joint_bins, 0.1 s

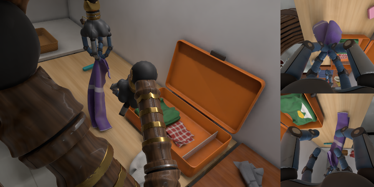R joints 66 40 -104 131 45 -77 -59, 518 -5 270, 25 52 -82, -56 77 32, 70, tips 0 -45 179, 45 0 179, 0 45 179, -45 0 179. L joints 67 86 -101 128 80 -77 -71, 537 260 342, 5 -10 -99, 69 72 -4, 10, tips 0 15 174, 9 3 172, -1 -15 174, -15 2 174. Torso joints 500. Base. Camera 69 -548 850, 54 58 -61, 77 -63 8

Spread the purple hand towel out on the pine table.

136 124 123 130 126 137 127 92 128 128 128 128 128 128 128 128 128 128 128 128 129 129 130 126 132 129 110 0 128 128 128 128 128 128 128 128 128 128 128 128 128 128 128 128
